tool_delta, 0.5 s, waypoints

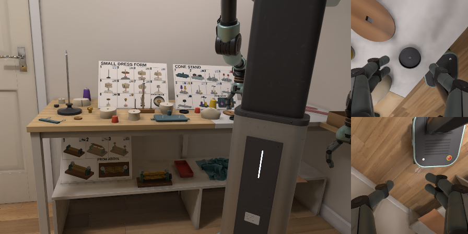R 625 384 852, 0 100 0, -88 0 47, 59, tips 0 -39 145, 12 38 146, -12 38 146. L 357 329 1416, 0 100 0, 68 0 -73, 75, tips 0 47 146, 12 -45 147, -12 -45 147. Base. Camera 1151, 2 27 96, 100 -6 0

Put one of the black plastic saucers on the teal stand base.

R500500500500500500501t500500500i500500500m500500500 L497502546499501501501t500500500i500500500m500500500 B500500500
